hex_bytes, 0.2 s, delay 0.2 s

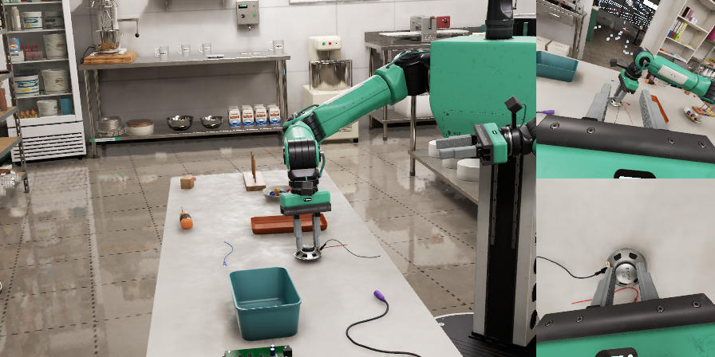R 70 566 1496, 4 99 -13, -98 1 -22, 30. L 363 335 1424, -99 10 11, 8 -21 98, 42. Camera 606, -1 26 97, 100 4 0

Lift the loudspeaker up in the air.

83D7CB6E87FE7E5947FFF8008008008008008009D8
